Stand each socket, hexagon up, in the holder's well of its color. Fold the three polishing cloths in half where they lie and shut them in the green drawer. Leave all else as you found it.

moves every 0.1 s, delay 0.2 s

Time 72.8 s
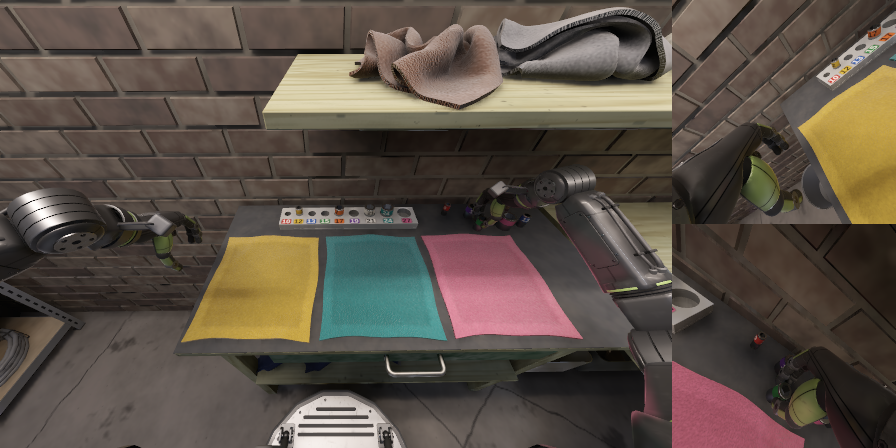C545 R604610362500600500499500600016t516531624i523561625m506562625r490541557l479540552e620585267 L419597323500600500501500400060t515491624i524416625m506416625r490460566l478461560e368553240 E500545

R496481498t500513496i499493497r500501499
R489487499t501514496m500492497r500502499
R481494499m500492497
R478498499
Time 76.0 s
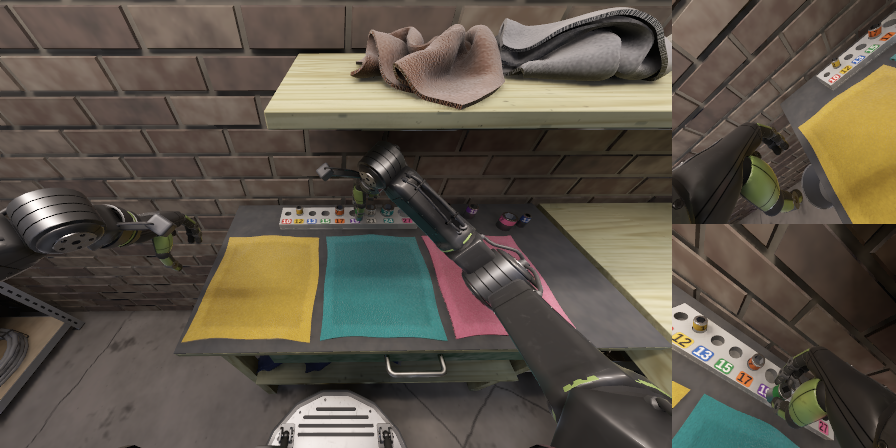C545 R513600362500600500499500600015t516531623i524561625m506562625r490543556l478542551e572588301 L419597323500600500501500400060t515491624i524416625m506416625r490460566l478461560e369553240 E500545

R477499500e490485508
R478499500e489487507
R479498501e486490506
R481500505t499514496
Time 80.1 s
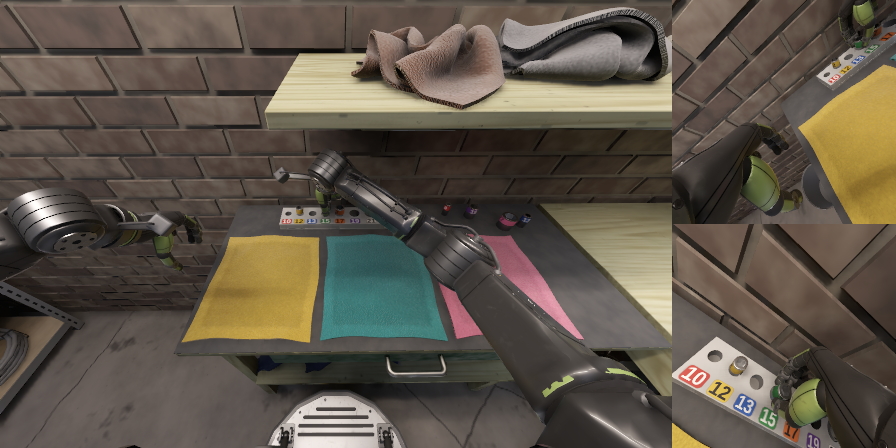C545 R493608372500600500499500600015t515531624i524560625m506561625r490543556l478542551e556581306 L420597323500600500501500400060t515491624i524416625m506416625r490460566l478461560e369553240 E500545

hold
Rt501509498i499497499m500495498
Rt500501500i500499500m500499500
Rt500498500i500502500m500502500
Rt500497500i500504500m500504500
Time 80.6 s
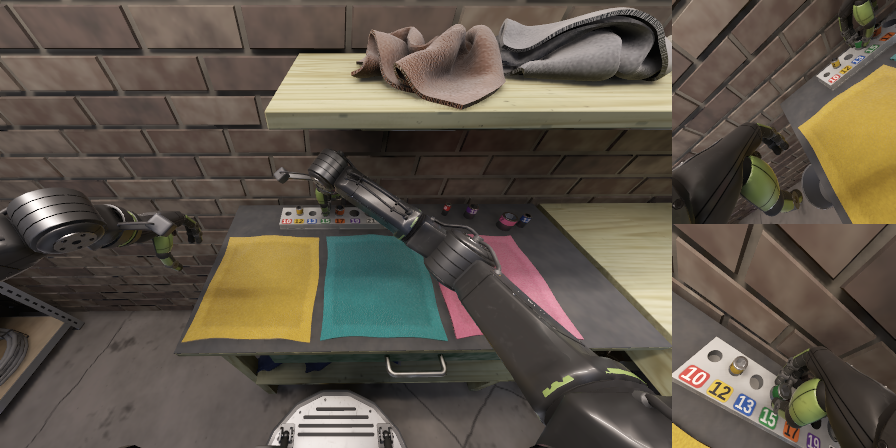C545 R493608372500600500499500600015t515531624i524560625m506561625r490543556l478542551e556581306 L420597323500600500501500400060t515491624i524416625m506416625r490460566l478461560e369553240 E500545

Rt500495500i500506500m500507500r500499501l500499501
Rt500495500i500507500m500507500r500499502l501498503
Rt500497500m500504500r500498506l501498505
Rr500499504
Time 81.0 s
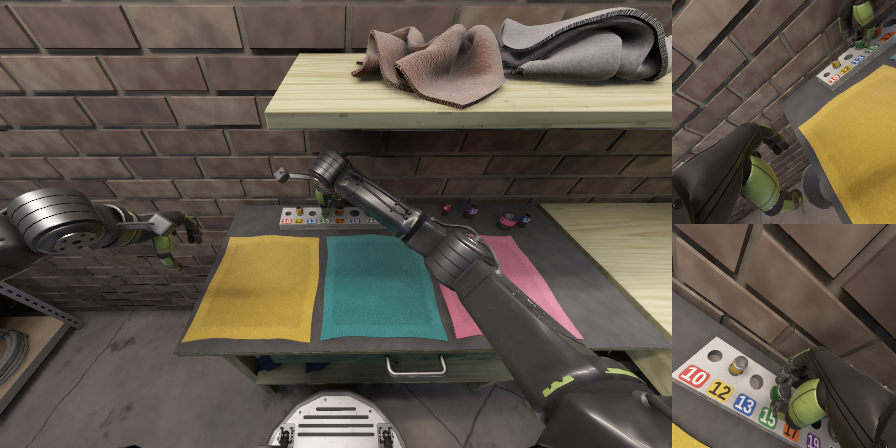C545 R493608372500600500499500600023t515527624i524564625m506565625r490543556l478541551e556581306 L420597323500600500501500400060t515491624i524416625m506416625r490460566l478461560e369553240 E500545

Rr500497504
Rr500498503l500500502
Rr500499503
Ri500500501r500500502l500500502
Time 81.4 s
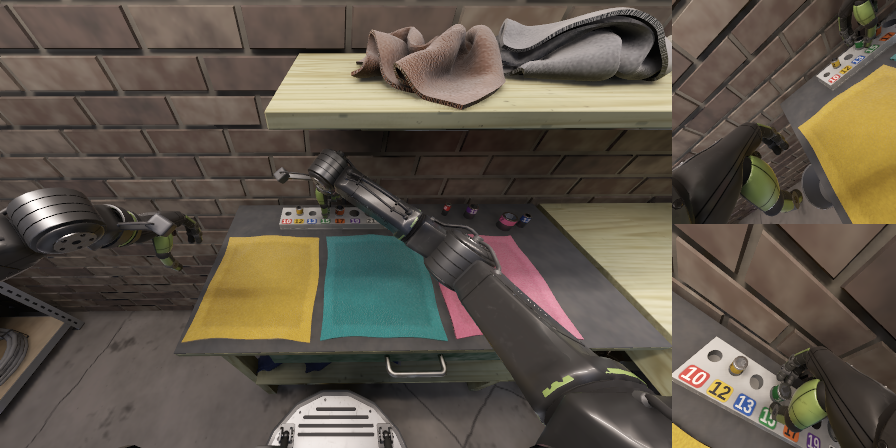C545 R493608372500600500499500600031t515524624i524569625m506569625r490541561l479539556e556581306 L420597323500600500501500400060t515491624i524416625m506416625r490460566l478461560e369553240 E500545

Rl500500502
R501495499r500501502
R501486499
R504479499t500495501i500505500m500505501
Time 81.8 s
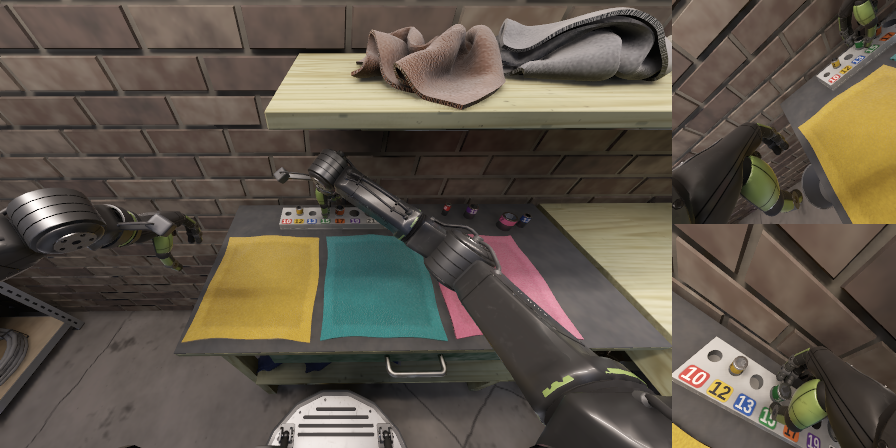C545 R493608372500600500499500600031t515524624i524570626m506569625r490539564l478539558e556581306 L420597323500600500501500400060t515491624i524416625m506416625r490460566l478461560e369553240 E500545

R511481498
R518487496t500496500
R523491495
R527493496
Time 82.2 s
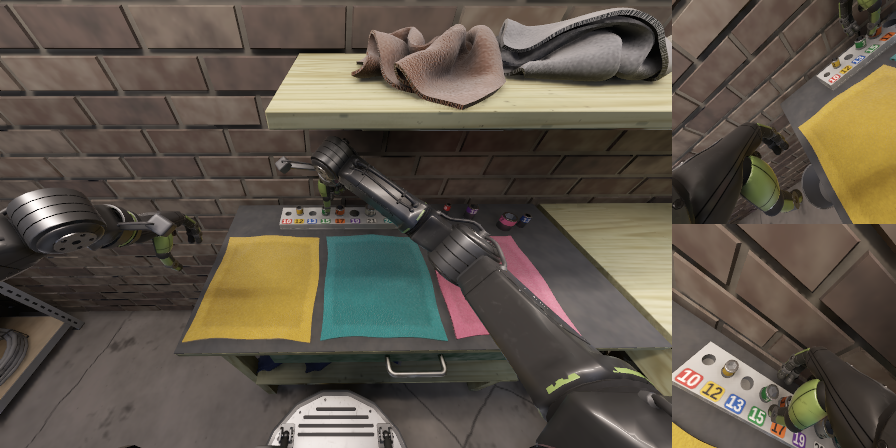C545 R496601371500600500499500600039t515520625i524574626m506574626r490540566l478539559e557579307 L420597323500600500501500400060t515491624i524416625m506416625r490460566l478461560e369553240 E500545

R529496498
R530498499501500500500
R532499500
R533499500
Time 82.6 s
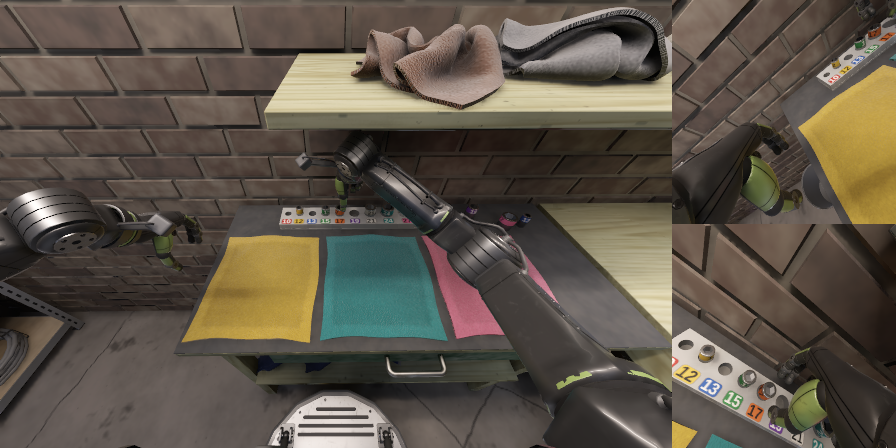C545 R509599371500600501499499600040t515519624i524575626m506574626r490540566l478539559e569581305 L420597323500600500501500400060t515491624i524416625m506416625r490460566l478461560e369553240 E500545

R535499500501500500500e528500493
R536499501
R537499501
R538499500501500501500
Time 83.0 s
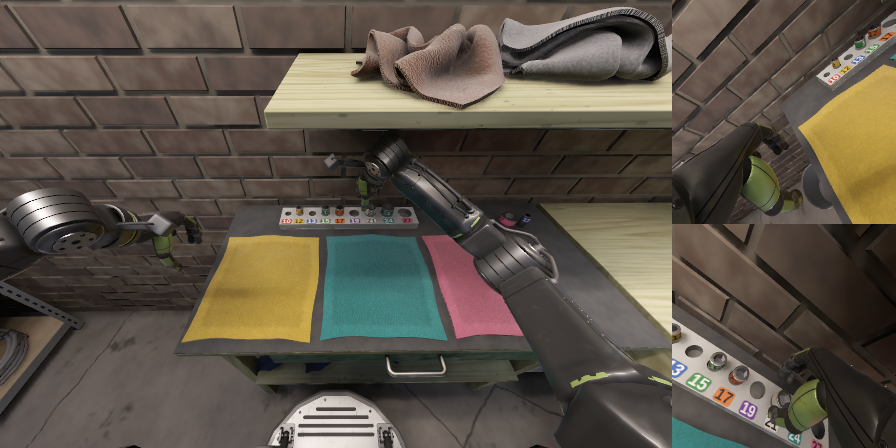C545 R524599371500600502499498600040t515519624i524575626m506574626r490540566l478539559e581581302 L419597323500600500501500400060t515491624i524416625m506416625r490460566l478461560e369553240 E500545

R539499500
R540499501501500500500
R540498501
R540499500501500500500
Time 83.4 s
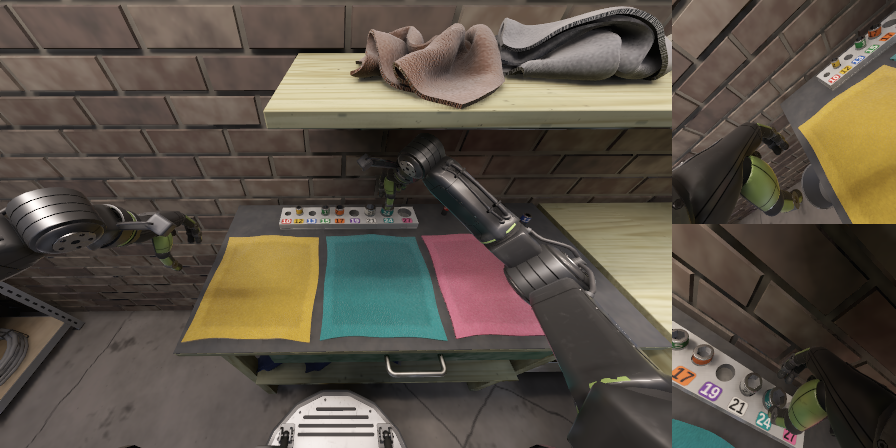C545 R538599372499600503499497600040t515519624i524575626m506574626r490540566l478539559e589582298 L419597323500600500501500400060t515491624i524416625m506416625r490460566l478461560e369553240 E500545

R540499500
R539499500501500500500
R539499501501500500500
R538499501502500500500e520495485
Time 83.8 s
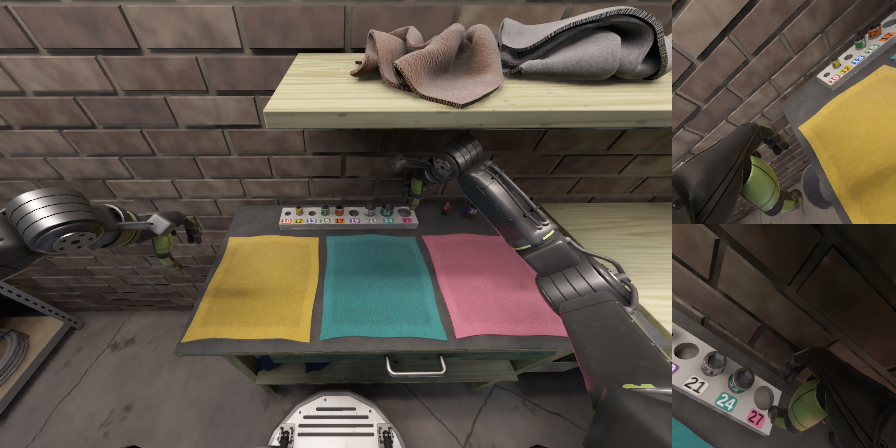C545 R557599373500600505499495600040t515519624i524575626m506574626r490540566l478539559e602582290 L419597323500600500501500400060t515491624i524416625m506416625r490460566l478461560e368553240 E500545

R537499501e519494485
R536499500
R534499500501500500500
R533499500
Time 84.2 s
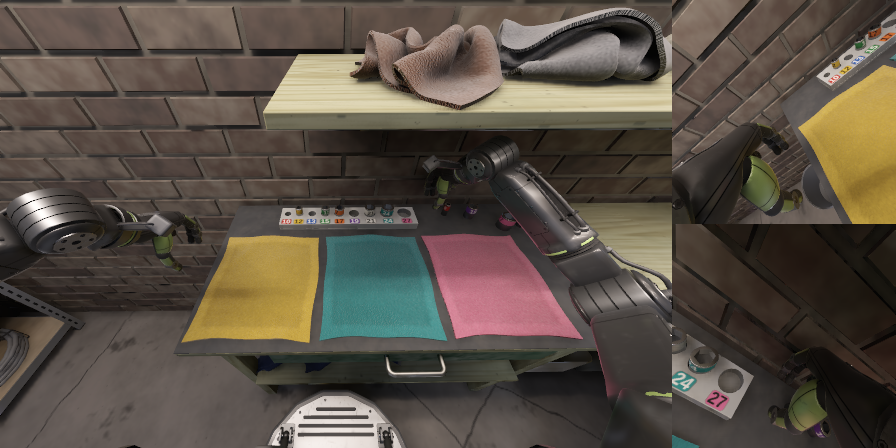C545 R571599374500600506499494600040t515519624i524575626m506574626r490540566l478539559e608581286 L419597323500600500501500400060t515491624i524416625m506416625r490460566l478461560e368553240 E500545

R531498500501500500500
R529499500
R528499500501500500500
R527499501
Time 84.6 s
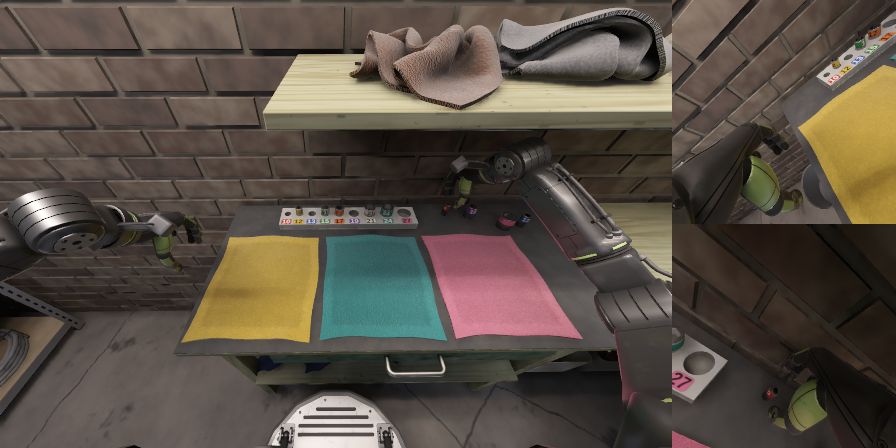C545 R586599374500600508499492600040t515519624i524575626m506574626r490540566l478539559e614579281 L419597323500600500501500400060t515491624i524416625m506416625r490460566l478461560e368553240 E500545

R525500501501500500500
R525501501
R524504501
R520504501
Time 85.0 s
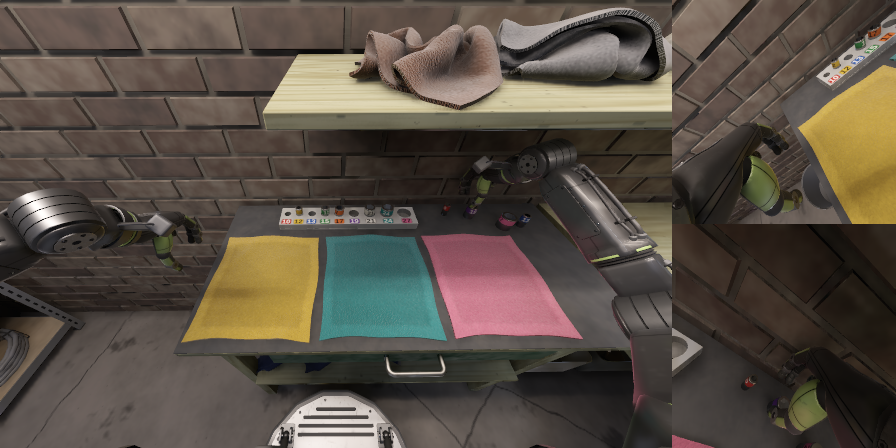C545 R597600375500600509499491600040t515519624i524575626m506574626r490540566l478539559e617578278 L419597323500600500501500400060t515491624i524416625m506416625r490460566l478461560e368553240 E500545

R510502500
hold
hold
hold
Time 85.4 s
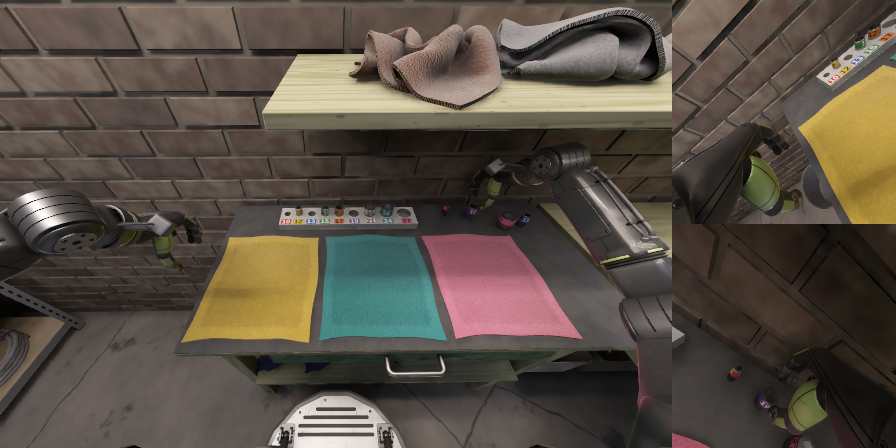C545 R603602376500600508499492600040t515519624i524575626m506574626r490540566l478539559e618578276 L419597323500600500501500400060t515491624i524416625m506416625r490460566l478461560e368553240 E500545

hold
hold
R499498499
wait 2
R500499499
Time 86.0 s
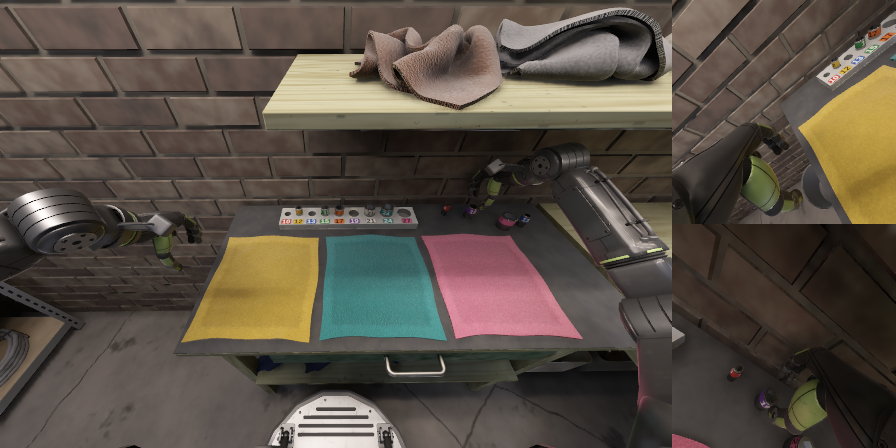C545 R603601376500600508499492600040t515519624i524575626m506574626r490540566l478539559e618578276 L419597323500600500501500400060t515491624i524416625m506416625r490460566l478461560e368553240 E500545

hold
R500502499
R500506499
R500509499
R500510499
